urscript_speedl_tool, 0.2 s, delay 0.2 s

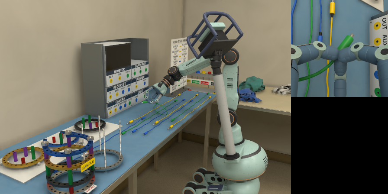R 12 500 1612, -69 64 -34, -60 -24 77, 1, tips 0 -9 133, 5 3 130, -8 6 133. Base. Camera 606, 0 28 96, 100 0 0

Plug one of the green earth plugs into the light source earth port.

speedl(in_tool([-0.187, 0.221, -0.079, -0.55, -0.20, 0.59]), a=5)
rq_move(255)
set_thumb([0.000, 0.000, 0.000])
set_index([0.000, 0.000, 0.000])
set_middle([0.000, 0.000, 0.000])
set_base([0.000, 0.000, 0.00])
